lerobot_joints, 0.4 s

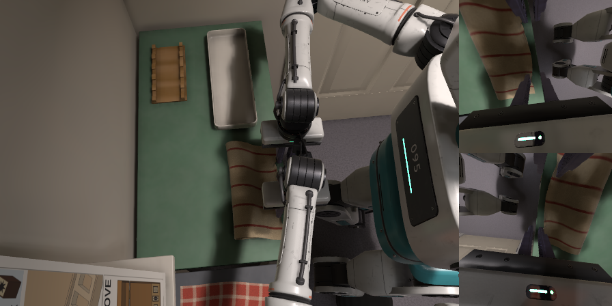R joints 82 38 -87 127 84 -93 -6, 329 -116 807, 0 0 -100, 100 10 0, 14. L joints 90 19 -94 117 88 -87 14, 325 23 811, 0 0 -100, -100 -10 0, 28. Torso joints 266. Base. Camera 426 236 1674, 5 -38 -92, -100 -4 -3
{"right_j1.pos": 81.6, "right_j2.pos": 37.8, "right_j3.pos": -86.6, "right_j4.pos": 127.2, "right_j5.pos": 83.8, "right_j6.pos": -92.7, "right_j7.pos": -6.4, "right_grip.pos": 11, "left_j1.pos": 89.6, "left_j2.pos": 18.7, "left_j3.pos": -93.7, "left_j4.pos": 117.2, "left_j5.pos": 88.0, "left_j6.pos": -86.8, "left_j7.pos": 14.3, "left_grip.pos": 22, "t1.pos": 265.8, "forward.pos": 0.0, "left.pos": 0.0, "turn_left.pos": 0.0}

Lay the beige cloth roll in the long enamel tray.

{"right_j1.pos": 86.2, "right_j2.pos": 38.1, "right_j3.pos": -83.1, "right_j4.pos": 122.1, "right_j5.pos": 89.9, "right_j6.pos": -95.5, "right_j7.pos": -11.7, "right_grip.pos": 44, "left_j1.pos": 90.8, "left_j2.pos": 30.8, "left_j3.pos": -88.6, "left_j4.pos": 119.1, "left_j5.pos": 91.1, "left_j6.pos": -81.6, "left_j7.pos": 4.1, "left_grip.pos": 46, "t1.pos": 263.6, "forward.pos": 0.2, "left.pos": 0.0, "turn_left.pos": 0.0}
